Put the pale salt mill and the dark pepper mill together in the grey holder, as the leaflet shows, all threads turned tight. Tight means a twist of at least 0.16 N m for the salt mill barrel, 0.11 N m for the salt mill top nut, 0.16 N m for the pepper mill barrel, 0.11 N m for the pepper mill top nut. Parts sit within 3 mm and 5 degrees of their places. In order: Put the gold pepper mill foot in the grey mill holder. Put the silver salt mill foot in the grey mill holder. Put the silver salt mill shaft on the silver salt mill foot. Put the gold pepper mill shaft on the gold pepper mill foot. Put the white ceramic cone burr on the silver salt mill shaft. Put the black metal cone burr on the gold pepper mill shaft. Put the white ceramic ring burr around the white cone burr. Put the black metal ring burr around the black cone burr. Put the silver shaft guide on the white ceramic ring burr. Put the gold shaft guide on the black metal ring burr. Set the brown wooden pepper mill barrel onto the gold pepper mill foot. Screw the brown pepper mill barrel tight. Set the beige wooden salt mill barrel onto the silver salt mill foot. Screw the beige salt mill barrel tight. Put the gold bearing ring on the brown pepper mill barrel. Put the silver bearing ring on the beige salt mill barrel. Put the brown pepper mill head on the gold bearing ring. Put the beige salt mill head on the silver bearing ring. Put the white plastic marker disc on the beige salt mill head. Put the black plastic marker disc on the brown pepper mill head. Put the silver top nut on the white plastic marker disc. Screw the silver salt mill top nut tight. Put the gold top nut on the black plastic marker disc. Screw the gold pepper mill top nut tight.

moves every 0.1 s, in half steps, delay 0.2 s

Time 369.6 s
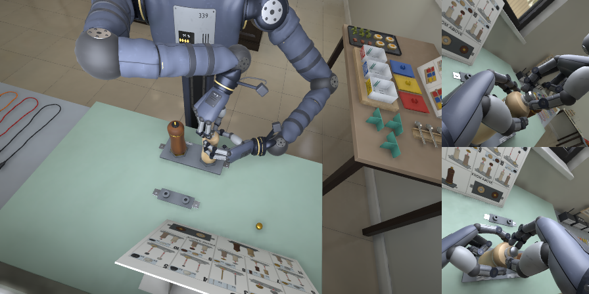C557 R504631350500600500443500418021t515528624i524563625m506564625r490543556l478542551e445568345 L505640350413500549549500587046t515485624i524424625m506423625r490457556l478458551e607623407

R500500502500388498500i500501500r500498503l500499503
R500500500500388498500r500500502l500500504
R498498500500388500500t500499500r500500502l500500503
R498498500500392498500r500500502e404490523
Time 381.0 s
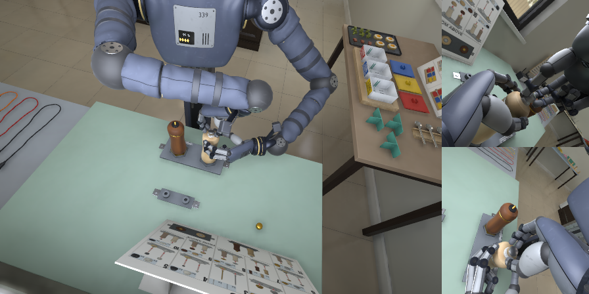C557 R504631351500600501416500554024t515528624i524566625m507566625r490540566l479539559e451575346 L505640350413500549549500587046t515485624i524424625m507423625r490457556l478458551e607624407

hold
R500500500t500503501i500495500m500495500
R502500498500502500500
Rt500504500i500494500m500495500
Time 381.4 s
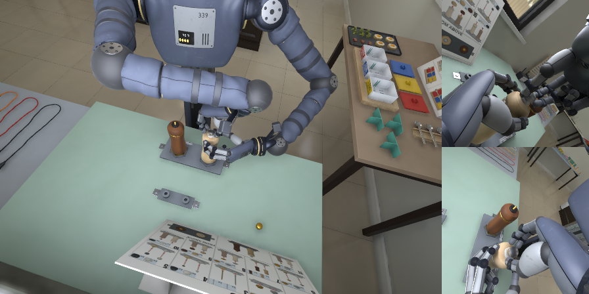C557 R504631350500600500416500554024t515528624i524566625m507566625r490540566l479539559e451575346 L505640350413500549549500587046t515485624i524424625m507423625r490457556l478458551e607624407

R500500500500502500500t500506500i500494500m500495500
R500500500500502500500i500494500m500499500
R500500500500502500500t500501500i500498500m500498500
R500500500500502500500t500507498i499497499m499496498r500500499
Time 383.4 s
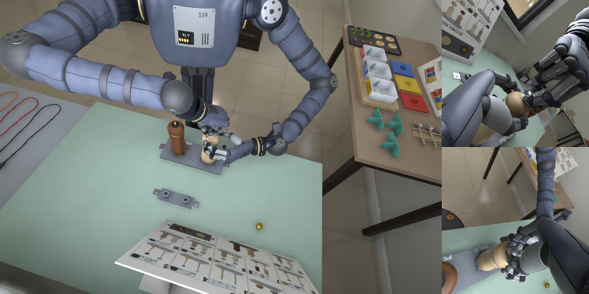C557 R504631350500600500591500542011t514533625i524557625m507560626r490541556l478542551e406572348 L505640350413500549549500587046t515485624i524424625m507423625r490457556l478458551e607623407

R500500500500558500500
R500500500500556500500e516442508
R498500500500558500500
R498500500500564500500
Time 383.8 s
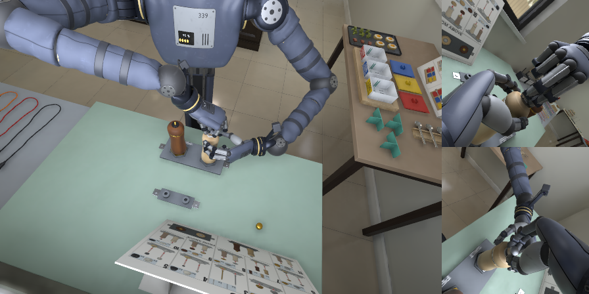C557 R504632350500600500600500494011t515533624i524558625m507560626r490543556l478542551e405556351 L505640350413500549549500587046t515485624i524424625m507423625r490457556l478458551e607624407

R500500500500568500500
R500500500500576500500e536520486
R502500500500592500500
R502500500500604500500e584512479
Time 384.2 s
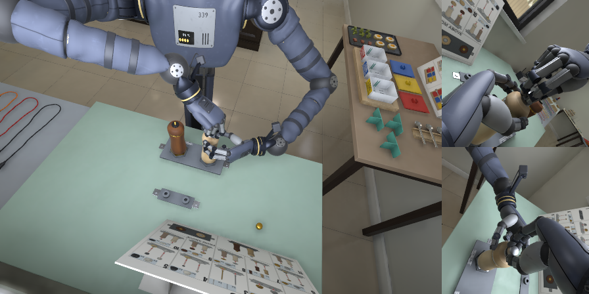C557 R504631350500600500587500451011t515533624i524558625m507560626r490543556l478542551e408555350 L505640350413500549549500587046t515485624i524424625m507423625r490457556l478458551e607624407

R502500500500608500500
R500500500500610500500e610512489
R500500500500610502500
R500500500500584502500 Lt504468492m499518495
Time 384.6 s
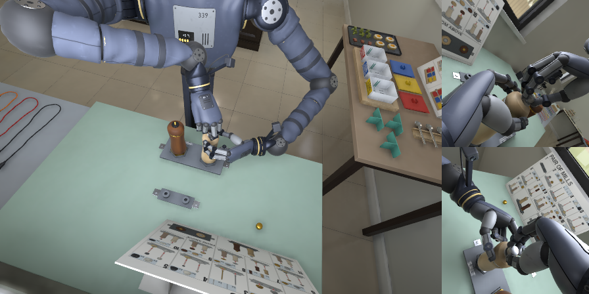C557 R504631350501600500542500409011t516533624i524558625m507560626r490543556l478542551e423558346 L505640350413500549549500587046t515485624i524424625m507423625r490457556l478458551e607624407

R500500500500542502500
hold
hold
hold
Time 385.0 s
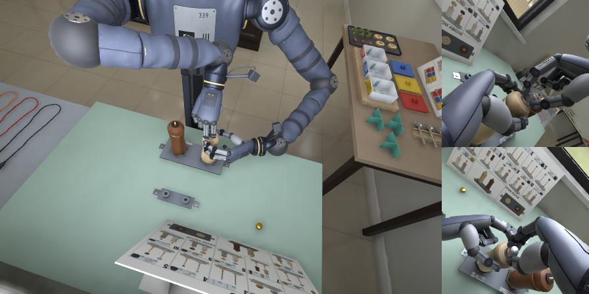C557 R504631350500600499476499403011t515533624i524558625m507560626r490543556l478542551e439562345 L505640350413500549549500587046t515485624i524424625m506423625r490457556l478458551e607624407

hold
Rt504519494
Rt502509498i499495499m499495498
Rt500499500i500501500m500501500
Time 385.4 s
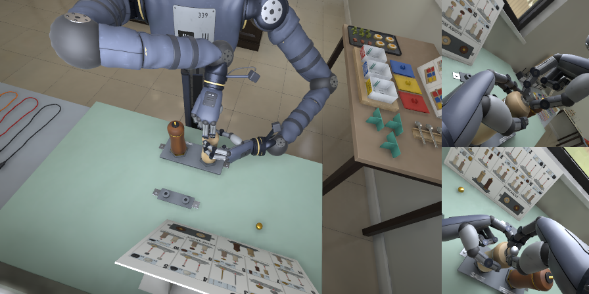C557 R504631350500600499475499403011t515533624i524558625m507560626r490543556l478542551e439562345 L505640350413500549549500587046t515485624i524424625m506423625r490457556l478458551e607624407

R500500500502498500500t500498500i500502500m500502500
Rt500497500i500503500m501503500e500490502
R500500500500498500500t500497500i500504500m500504500
R500500502500490500500t500495500i500507500m500506500r500498502l500499502
R500500502500452500500t500498500m500504500r500499504l500498503
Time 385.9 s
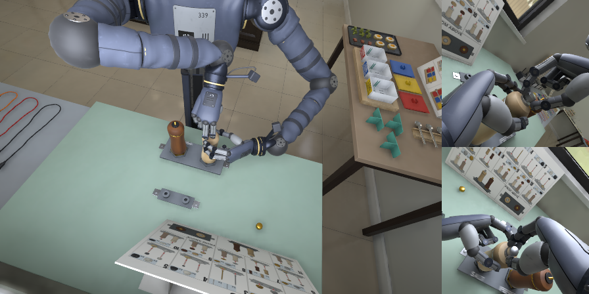C557 R504631350500600500476500403016t515530625i525560626m507562626r490543556l478542551e439561346 L505640350413500549549500587046t515485624i524424625m506423625r490457556l478458551e607624407

R500500500500412500500i499503500r500498507l501498506
R498498500500392498500l500499504e396484507
R496498500500388498500r500500504l500500503
R498498500500390498500r500500502l500500502e394492519
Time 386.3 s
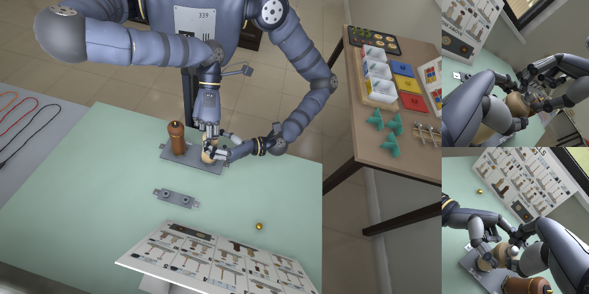C557 R504632350499600500509500400025t515526625i524566626m507567626r490541560l478540554e431559346 L505640350413500549549500587046t515485624i524424625m506423625r490457556l478458551e607624407

R500500500500396500500r500500502
R502498500500412498500e448478520
R502498500500430498500r500500502l501500501e476462518
R500498500500440498500r500499501
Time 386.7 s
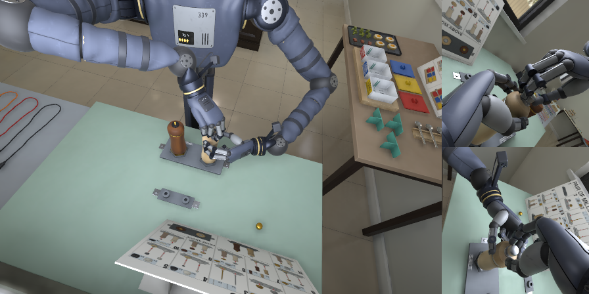C557 R504632350499600500577501437025t515527625i524566626m507567626r490541564l478540558e410556349 L505640350413500549549500587046t516485624i524424625m506423625r490457556l478458551e607623407

R500498500502444498500r500499501
R500498496502446498500l500499501
R502498496500448500500e488536492
R500500500500448500500e478582484
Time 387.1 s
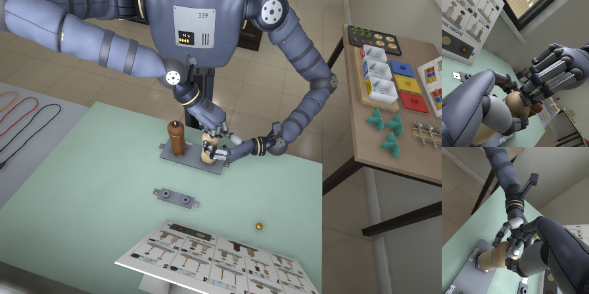C557 R504631351500600500598501479025t515527625i524566626m507567626r490540566l479540559e408549352 L505640350413500549549500587046t516485624i524424625m506423625r490457556l478458551e607624407

R498502500500448500500e480600484
R498502500500436500500e494610486
R500500500500416500500
R502500500500400500500
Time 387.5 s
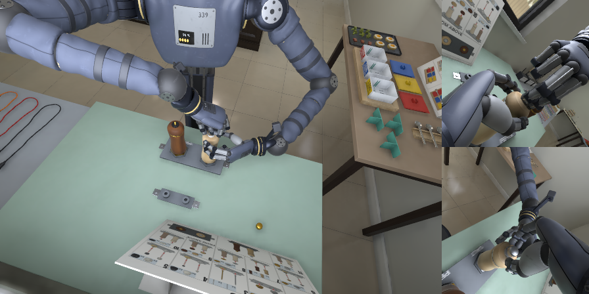C557 R504631350500600500599500517025t515527625i524566626m507567626r490540566l479539560e405562349 L505640350413500549549500587046t516485624i524424625m506423625r490457556l478458551e607623407

R502498500500392500500
R502500502500406500500
R502500500500448500500
R500500500
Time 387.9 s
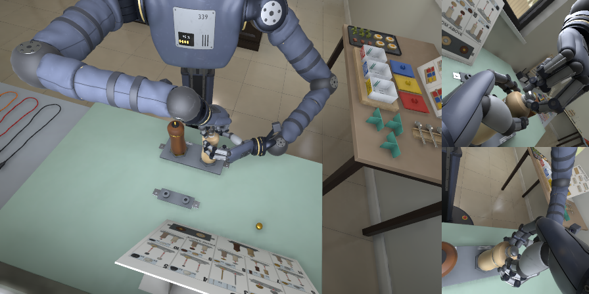C557 R504631350500600500566500576025t515527625i524566626m507567626r490540566l479539560e414579346 L505640350413500549549500587046t516485624i524424625m506423625r490457556l478458551e607624407

R498500500498498500500 Lt502468492i497516497m500518494
hold
hold
Rt500506500i500494500m499493500
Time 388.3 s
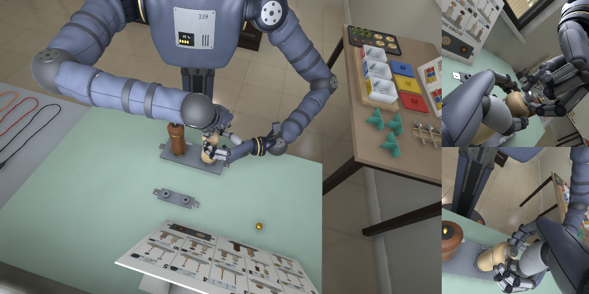C557 R504631350500600500546500589025t515527625i524566626m507567626r490540566l479539560e420580345 L505640350413500549549500587046t516485624i524424625m506423625r490457556l478458551e607624407

R500500500500502500500
Rt500506500i500494500m499493499
R500500500500502500500t500501499i500494499m500493499
Rt501505499i500497499m500497499
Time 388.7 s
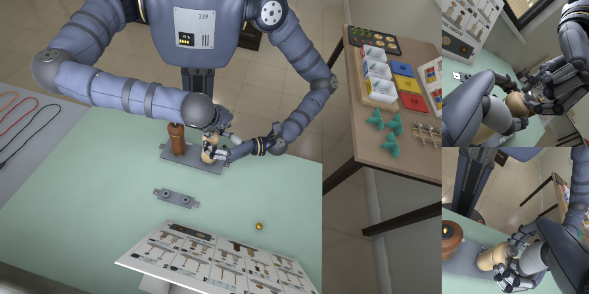C557 R504631350500600500547500588017t515530625i524562626m506562626r490540566l479539560e420580345 L505640350413500549549500587046t515485624i523424625m506423625r490457556l478458551e607624407

R500500500500502500500t501513496i499495498m500495497r500501498l500501498
R500500498500504500500t502520494i498493498m500492496r500500497l501500497
R500500498500508500500t502521493i498492497m500491495
R500500500500526500500i498491497m499490496r500500497l501501497
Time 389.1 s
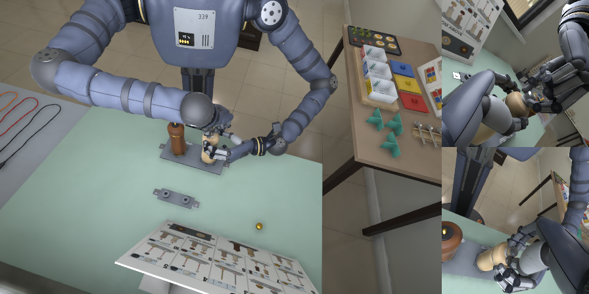C557 R504631350500600500548500588014t515531625i524560625m506560626r490540565l479539559e419580345 L505640350413500549549500587046t515485624i523424625m506423625r490457556l478458551e607624407

R500500500500546500500r500500497l501500497
R498500500500556500500t503519494e452484510
R500500500500556500500t504519494r500500497l500500498
R500500500500536500500
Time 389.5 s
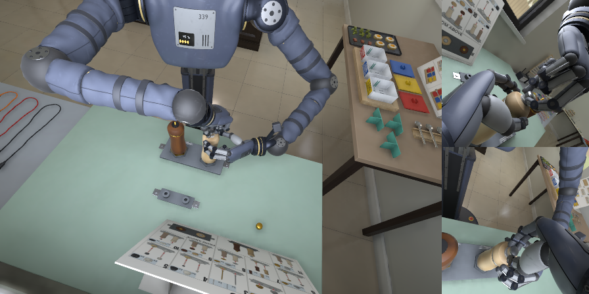C557 R504631350500600500567500574013t514532624i523560625m506560626r490540561l479539555e415580346 L505640350413500549549500587046t515485624i523424625m506423625r490457556l478458551e607624407

Ri499491497r500501497l500500498
hold
Rm500490495l500501498
R500500500500504500500t505523492i498489496m500488494r499501499
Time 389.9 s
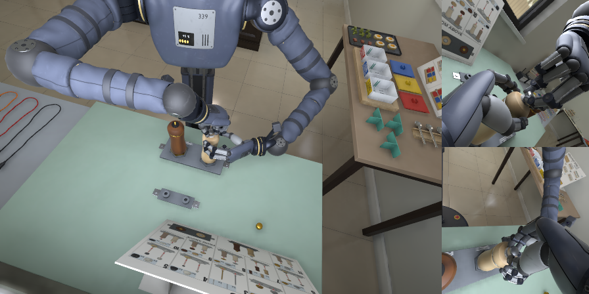C557 R504631350500600500581500558013t513532624i524560625m506560626r491540558l479539553e409578347 L505640350413500549549500587046t515485624i523424625m506423625r490457556l478458551e607624407

R500500500500526500500t506530487i497486494m500485492
R500500500500550500500t507531487i497485494m499484492r499501499l500501499
R498498500500562500500t507532486i497485494m499483491r500501499e468458512
R500498500500560500500l500501499
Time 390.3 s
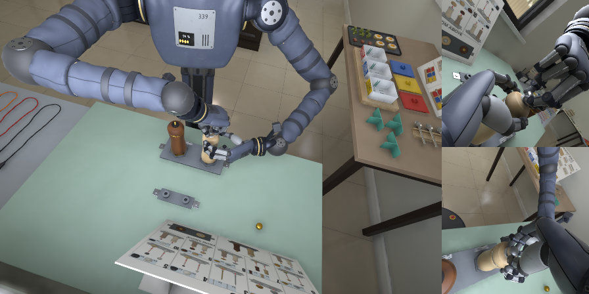C557 R504632350500600500588500547012t513533624i524559625m507560626r490541557l479541552e408577347 L505640350413500549549500587046t515485624i523424625m506423625r490457556l478458551e607624407

R500498500500538500500t508531486m499484492r500502499
hold
Rt509528488i496487495m496484492 L500502500502498500500
Rt508524491i497489496m497486493
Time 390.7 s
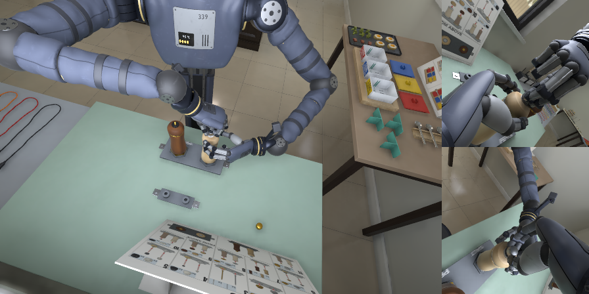C557 R504631350500600500599500515011t513533624i525558625m509560626r490543556l478542551e403569349 L505640350413500549549500587046t515485624i523424625m506423625r490457556l478458551e607624407

Rt509527489i497487495m498485493
Rt508530487i497484494
Rt507532486i496483493m499485492
hold
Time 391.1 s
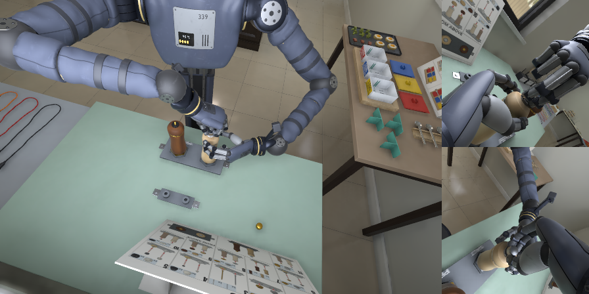C557 R504631350500600500599500515011t515533624i525559625m506558625r490543556l478542551e403569349 L505640350413500548548500587046t515485624i523424625m506423625r490457556l478458551e607624407

R502498502
Rt507531486m500486493
hold
hold
R500498500500528500500
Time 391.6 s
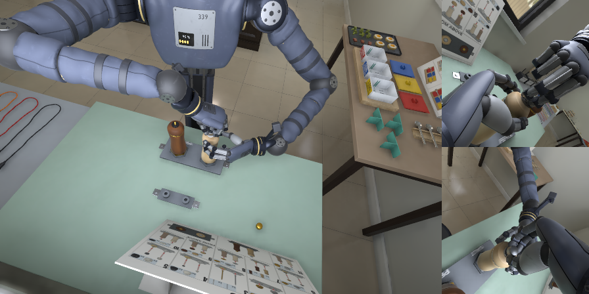C557 R504631350500600500599500515011t515533624i523560626m505557625r490543556l478542551e403569349 L505640350413500548548500587046t515485624i523424625m506423625r490457556l478458551e607624407

R500498500500554500500
R500498502500564500500
R502500502500560500500
R502500500500538500500
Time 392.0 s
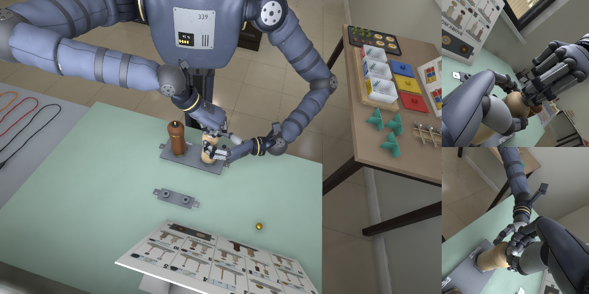C557 R504631350500600500600500491011t514533624i523559625m505558625r490543556l478542551e402565350 L505640350413500548548500587046t515485624i523424625m506423625r490457556l478458551e607624407

R500498498500516500500
hold
hold
R500500500
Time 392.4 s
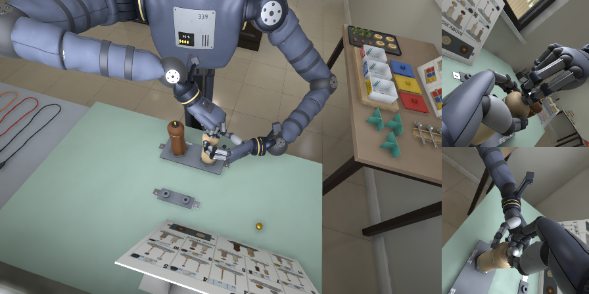C557 R504631350501600500595499468011t512533624i523558625m505559626r490543556l478542551e403563350 L505640350413500548548500587046t515485624i523424625m506423625r490457556l478458551e607624407

R500500500500504500500
R500500500500526502500
R500500500500550502500
R500500498500562500500t506531486i498486494e528510488
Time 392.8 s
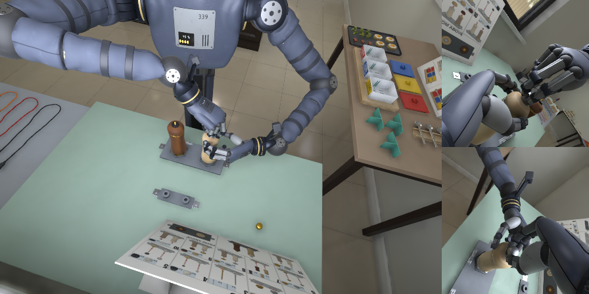C557 R504631350501600500594499466011t516533624i523558625m505559626r490543556l478542551e403563350 L505640350412500548548500588046t515485624i523424626m506423625r490457556l478458551e607624407

R500500498500562500500
R500498498500540500500t506528489i498488495m501485493
Rt508530487i497487495m500483492
Ri497487494m500483491
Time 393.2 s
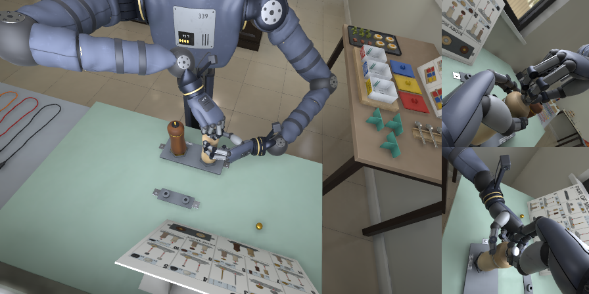C557 R504631350500600500572500431010t513534624i524557625m505560626r490543556l478542551e408565348 L505640349412500548548500588046t515485624i523424626m506423625r490457556l478458551e607624407

hold
R500500498500506500500
R502500500500526500500e522498494
R502500500502550500500
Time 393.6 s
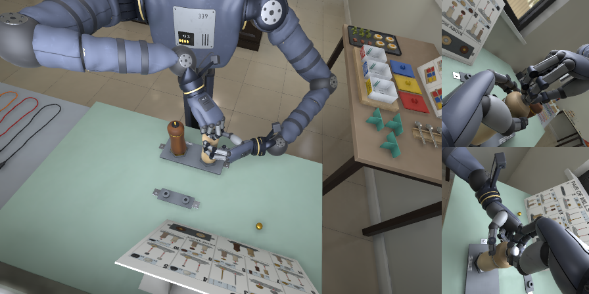C557 R504631350500600500570499429010t514534624i525557625m506560626r490543556l478542551e410565347 L505640349412500548548500588046t515485624i523424626m506423625r490457556l478458551e607624407

R502500500502562500500
R500498500500560500500e560498491
R500498500500540502500t512530487i496488495m499481490
hold
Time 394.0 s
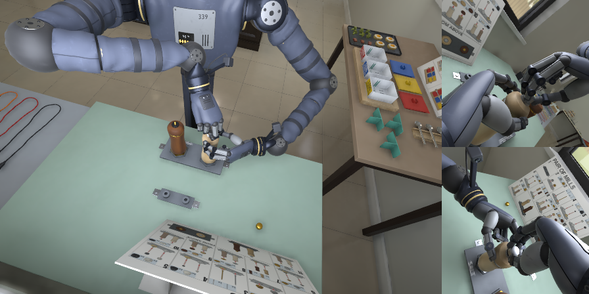C557 R504631350501600500541500409009t511534624i525556624m506561626r490543556l478542551e417566346 L505640349412500548548500588046t515485624i523424626m506423625r490457556l478458551e607624407

hold
Rt514531486
hold
Rt512524491i497491496m496484492
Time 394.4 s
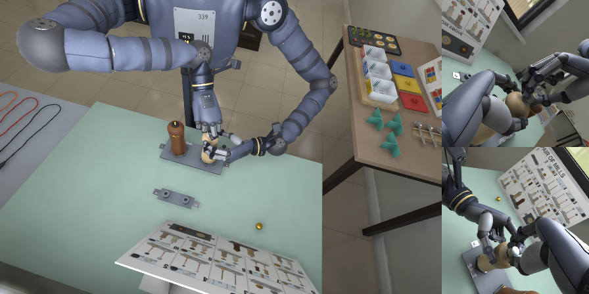C557 R504631350500600500530500405010t510533624i524556624m510561626r490543556l478542551e423566345 L505640350413500549549500587046t515485624i523424626m506423625r490457556l478458551e607624407

R500500500500500500500t504508498i499497499m498495498
Rt500499500i500501500m500501500
R498500500500498500500t500498500i500502500m501502500
Rt501497500i500504500m502503500
R500500500500498500500t501497500i500504500m501504500
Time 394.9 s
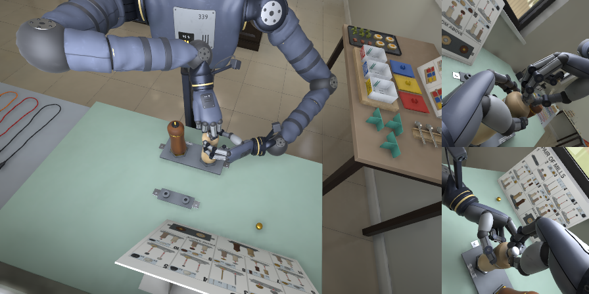C557 R504631350500600500531500405012t510532624i524556625m508561626r490543556l478542551e423566345 L505640350413500549549500587046t515485624i523424626m506423625r490457556l478458551e607624407

R500500500500492500500t503493500i500510500m499508499r500498504l500499504
R500500500502456500500t504494500m498506499r500499503l500499503
R500500500502418500500t504497500m497503499r500498507l501498506e420494515
R498500500500400500500m498500500r500499504l500499502
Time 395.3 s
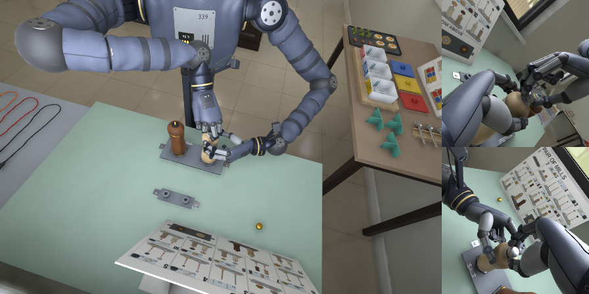C557 R504631350500600500533500405020t510529624i524561625m510565626r490543556l478542551e422566345 L505640350412500548548500588046t515485624i523424626m506423625r490457556l478458551e607624407

R498498500500398498500r500500504l500500502e434474523
R500498500500412498500r500500502l500500502e458464520
R502498498500426498500r500500502
R500500500500434498500r500500502
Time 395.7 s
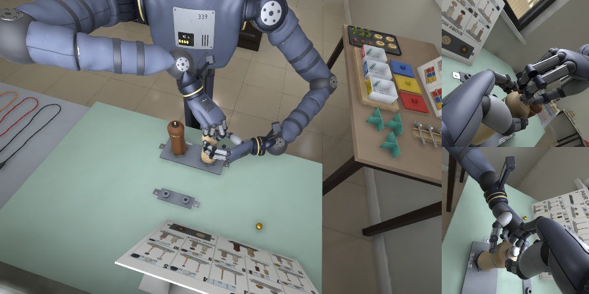C557 R504632350499600500579501439030t514524624i524569625m507569625r490541562l478540556e407563349 L505640350412500548548500588046t515485624i523424626m506423625r490457556l478458551e607624408

R500498498500438498500r500500502l501500502
R500498498500438498500i499500501r500499501e494560492
R502500498500436498500r500499501e496600488
R500502500502428500500l500499501e512616488
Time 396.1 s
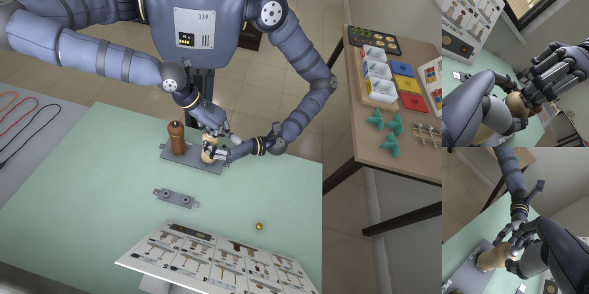C557 R504631350500600499600500494030t514525624i524569625m507569625r490541565l478540558e404559350 L505640350412500548548500588046t515485624i523424626m506423625r490457556l478458551e607624408

R498500500500412502500i500499500e538594486
R500500500500400500500
R502500500500394500500
R502500500500410500500
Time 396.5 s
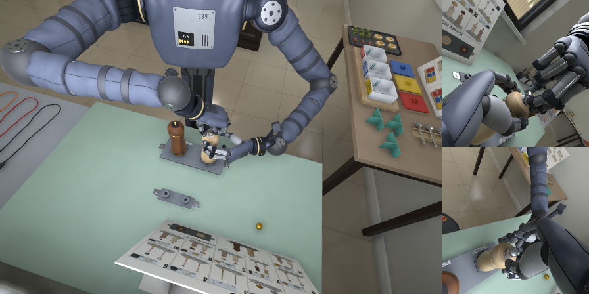C557 R504631350500600500589500546030t514525624i523569626m507569625r490540566l479539560e406580348 L505640350412500548548500588046t515485624i523424626m506423625r490457556l478458551e607624408

R502500500500450500500
hold
hold
hold
